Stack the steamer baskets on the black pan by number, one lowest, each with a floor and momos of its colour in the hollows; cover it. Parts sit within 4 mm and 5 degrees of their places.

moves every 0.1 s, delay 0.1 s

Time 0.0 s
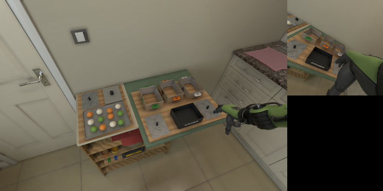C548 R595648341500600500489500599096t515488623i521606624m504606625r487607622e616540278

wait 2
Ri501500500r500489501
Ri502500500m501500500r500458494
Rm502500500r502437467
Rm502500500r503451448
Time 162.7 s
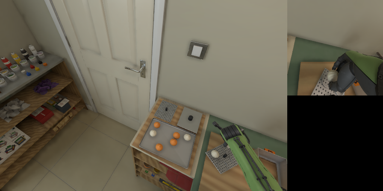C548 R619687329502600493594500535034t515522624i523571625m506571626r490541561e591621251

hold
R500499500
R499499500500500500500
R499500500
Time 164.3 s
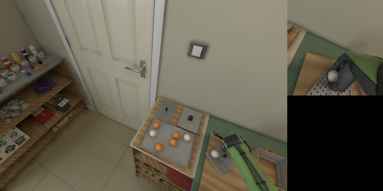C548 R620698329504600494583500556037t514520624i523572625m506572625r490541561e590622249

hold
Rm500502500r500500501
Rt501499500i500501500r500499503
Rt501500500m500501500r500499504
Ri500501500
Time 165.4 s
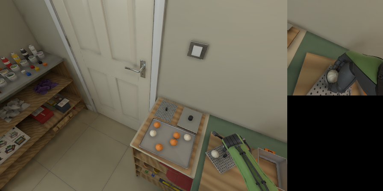C548 R619697329504600494582500557044t515518624i523576625m506577625r490540566e590622248

R499483500498495496500
R499481500498494496500
R498483500498494496500
R495487501498494497500
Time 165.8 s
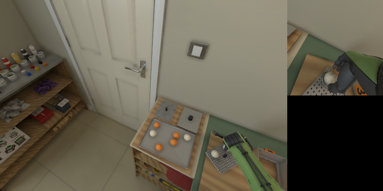C548 R620690329510599492578497563046t515517624i523578625m506578625r490540566e593620246

R487489504498491498500
R479490507498488498500
R472493508497485499500
R469496509497483499500
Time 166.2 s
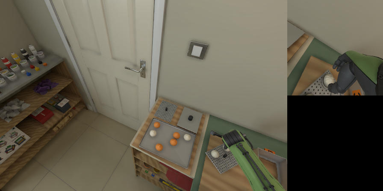C548 R614686331514599491568497574046t515517624i523578625m506578625r490540566e592621245

R468499510497482499500
R468500510497482499500
R468501509498482498500
R468501509498481498500
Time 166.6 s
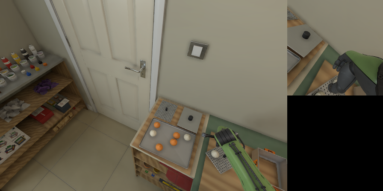C548 R599685335519598491543500590046t515517624i523578625m506578625r490540566e587625245

R468501509499481497500
R468501509499482497500
R467501509499482497500
R467501509499482497500
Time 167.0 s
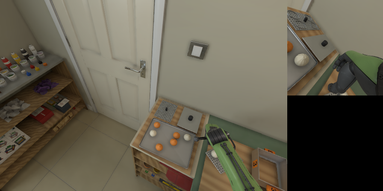C548 R588685339525597495521500598046t515517624i523578625m506578625r490540566e580629245

R466501509500482496500
R465501509500482496500
R467501508500484496500
R470501508500486497500
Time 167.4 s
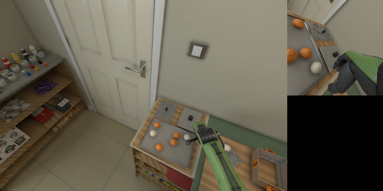C548 R574685343531595501495500600046t515517624i523578625m506578625r490540566e571633246

R477501506501489498500
R485501503501493498500
R493500501500497499500
hold
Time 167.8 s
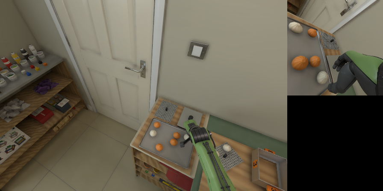C548 R566686345534594507481500598046t515517624i523578625m506578625r490540566e566634247

hold
hold
R499507500500499500500
R499515499
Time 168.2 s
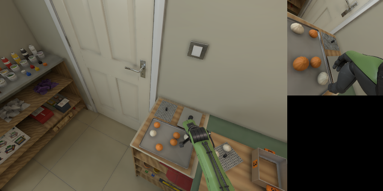C548 R566687346534594507480500598046t515517624i523578625m506578625r490540566e565634247

R500521499500498500500
R500523500
R500521500500499500500
R499516500500499500500
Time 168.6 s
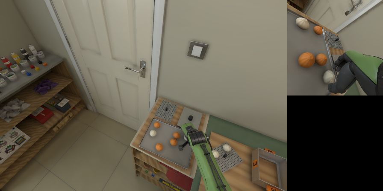C548 R566696345533594507478500598046t515517624i523578625m506578625r490540566e563635247

R499509500
hold
hold
Rt500505500i500496500m500496500
Rm500495500
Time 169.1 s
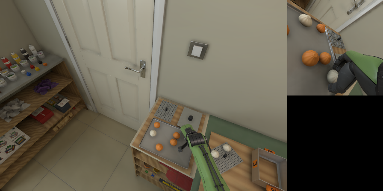C548 R566698346533594507478500597046t515517624i523578625m506578625r490540566e563635248

Rt500505500i500496500m500495500
Rt500504500i500496500m500495500
Rt500499500m501500500
Rt500502499i500501500m500499499
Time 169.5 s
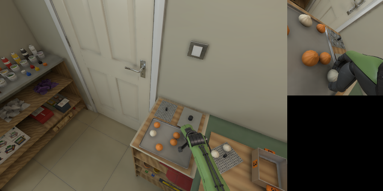C548 R566698345533594507478500597038t515520625i524572625m506573626r490540566e563635248

Rt501505499i500501500m500498499r500500498
Rr500500497
Ri500499500r500500497
Rt500503500i500498500r500500497
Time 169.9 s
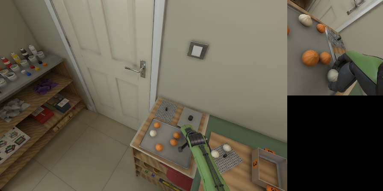C548 R566698345533594507478500597036t515522624i524574625m506573625r490540563e563635248

Rr500501498
R500499500m500497500
R500494500
R500487500501501500500t500504499m500497499r500500499
R501480499501502501500
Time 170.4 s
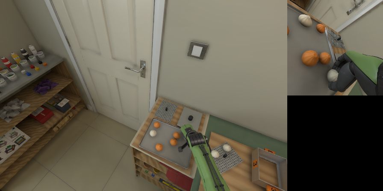C548 R566696345533594507478500598036t515521624i524573625m506572626r490541561e564635247

R503476498501504501500
R511478495501505501500
R521483490500507500500
R534490483499510500500
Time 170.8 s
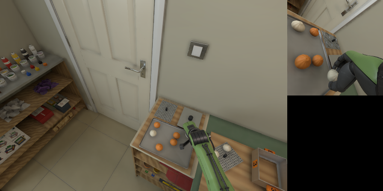C548 R569687344533594507484498599035t515522624i524573625m506572625r490541560e569633244

R543495479499513500500
R547499477499515500500
R548500477499516500500
R548501478499517500500
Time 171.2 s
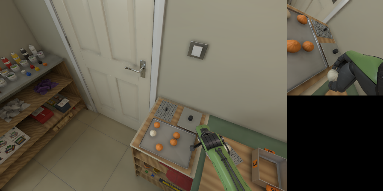C548 R586686335533594499503500600035t515522624i524573625m506572625r490541560e583627238

R547501478499517500500t499504500i500498500
R545500479499518500500
R542500480499518499500
R540500482499519499500
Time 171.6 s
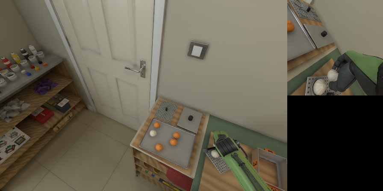C548 R605686325531594490528501596034t514523624i524572625m506572625r490541560e595619236

R537500483500518499500
R533500484500517499500
R529500486501515499500
R521499490501511499500
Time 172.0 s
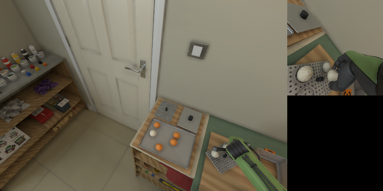C548 R620687318529594482552501586034t514523624i524572625m506572625r490541560e600614235

R513499494500507499500
R506499497
hold
hold
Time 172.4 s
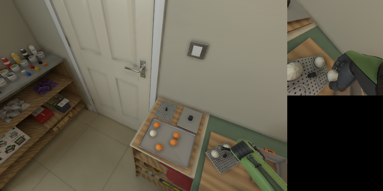C548 R625687315528594480559499581034t514523624i524572625m506572625r490541560e601613236

hold
R500502500500498500500
R500506500500495500500
R500512499499491500500
R500516499499488500500
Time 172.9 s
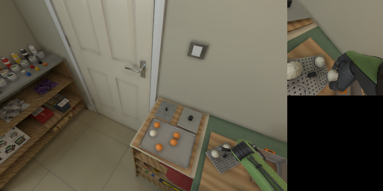C548 R625688315529594481555500584034t514523624i524572625m506572625r490541560e601614235

R499517499500487501500
R499517499501487500500
R499513499501490500500
R499509500500493500500m500498500
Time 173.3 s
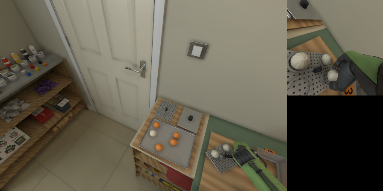C548 R625695315531594487539500592034t514523624i524572625m506572625r490541560e599615233

R500504500500496500500t500501500i500499500m500499500
R500501500t500499500i500501500m500501500
Rt500498500i500502500m500502500
Rt500497500i500503500m500503500
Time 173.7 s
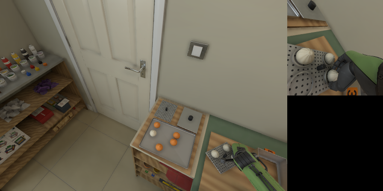C548 R625697315532594488534500594036t514522625i524573625m506573625r490541560e599615233

Rt500497500m500502500r500500501
Ri500501500r500499503
Rt501499500r500499504
Rr500500504
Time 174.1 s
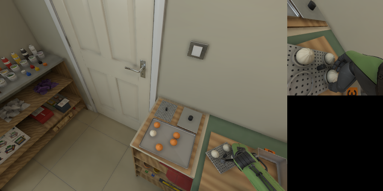C548 R625697315532594488534500594041t514519624i524575625m506575625r490540563e599615233

hold
hold
R500494500t500497500i500502500m500503500r500500501
R500487500501501499500
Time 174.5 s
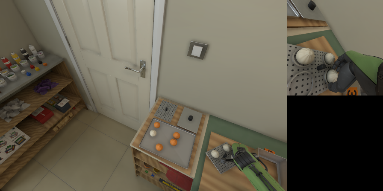C548 R625696315532594488535500594042t515518624i524576626m506576625r490541566e599615233

R499482500i500502500
R498481500501501498500
R495482501
R489484503
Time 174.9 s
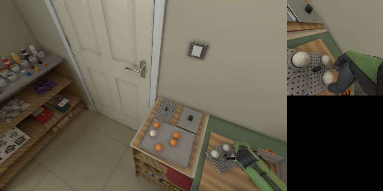C548 R625689315534593489536498593046t515516624i524577625m506578625r490541566e603610231

R476488508501499502500
R463492512502497504500
R453496515502496506500
R449498517501496506500
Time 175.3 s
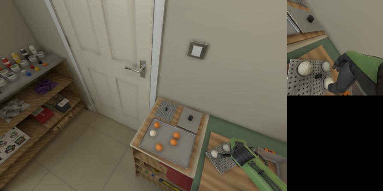C548 R610685320530595492533497595046t515516624i524577625m506578625r490541566e600614231

R448500517501494506500
R448501517501493506500
R449501516500492505500
R448501517500491505500
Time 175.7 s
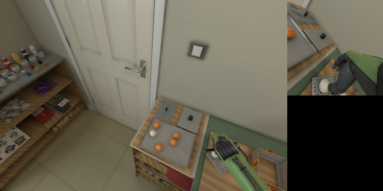C548 R592685326523597495525499597046t515516624i524577625m506578625r490541566e587625234

R448501517501491505500
R448501517501491505500
R447501517500491505500
R447501517500491505500
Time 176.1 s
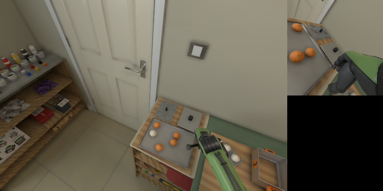C548 R567685335516599498510500599046t515516624i524577625m506578625r490541566e571633239

R448501517500491505500
R448501516500491505500
R447501517500491505500
R448501517500491505500
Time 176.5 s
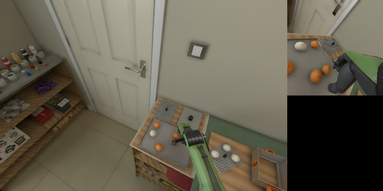C548 R546686342509600500497500600046t515516624i524577625m506578625r490541566e554637245

R448501517500491505500
R448501517500491505500
R451500516500491504500
R457500514499492504500
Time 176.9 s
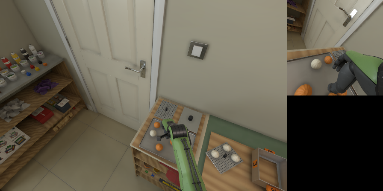C548 R527686349503600501486500599046t515516624i524577625m506578625r490541566e539637253

R468500510499494503500
R479500506
R490500502500498501500
hold
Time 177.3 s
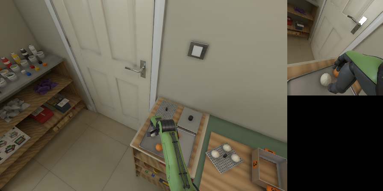C548 R515686352500600500478500598046t515516624i524577625m506578625r490541566e533636257

hold
hold
R500507500
R500514500500501500500
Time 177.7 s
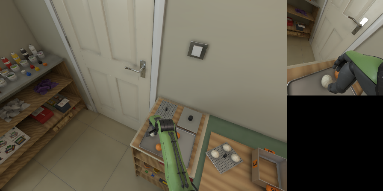C548 R515687352500600500478500597046t515516624i524577625m506578625r490541566e533636257

R500521500
R500523500
R500521500
R500516500
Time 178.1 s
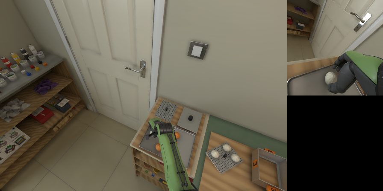C548 R515696352500600500479500598046t515516624i524577625m506578625r490541566e533636258

R500509500
hold
hold
Rt500505500i500495500m500496500
Rt500506500m500495500
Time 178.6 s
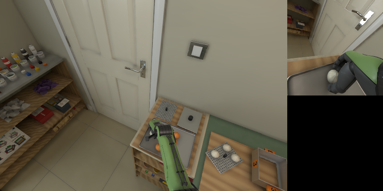C548 R515698352500600500479500598046t515516624i524577625m506578625r490541566e533636259

Ri500495500m500495500
Rt500505500i500495500m500495500
Rt500502500i500499500m500499500
Rt501505499i499499499m500499499r500500498
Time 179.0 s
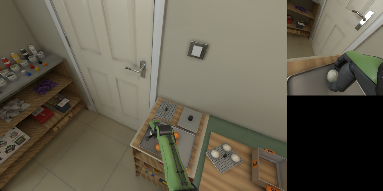C548 R515698352500600500479500598037t515520625i524572626m506573626r490541566e533636259

Rr500500497
Rt500506499i500496499m500497499r500500497
Rr500500497
hold
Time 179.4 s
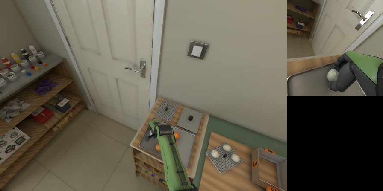C548 R515698352500600500479500598035t515522624i524572625m506573625r490541562e533636258

hold
R500493500501501501500
R500486500
R501478499501502502500
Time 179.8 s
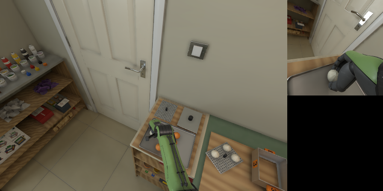C548 R515695352499600501479499598034t515522624i524571625m506572625r490541561e533636257

R504475497500503502500
R514478493500505501500
R526484487500507500500
R538491481499510500500
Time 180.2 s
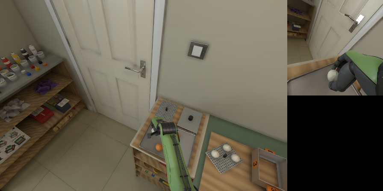C548 R522686348498600501488499599034t515522624i524571625m506572625r490541561e537637253

R547496477499513500500
R550499475499515500500
R551501475499515500500
R551501475500515500500
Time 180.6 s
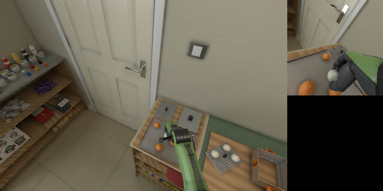C548 R543686338498600500510500600034t515523624i524571625m506572625r490541561e551637242

R552501475500515500500
R552501475499515500500
R552501475499516500500
R551500475499516500500
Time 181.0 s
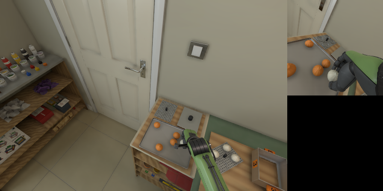C548 R564686327498600500532500595033t515523624i524571625m506572625r490541561e570633232

R551500476499516499500
R551500476499517499500
R551501476499518500500
R551501476500519500500t502504499i499498500m500498500r500501499
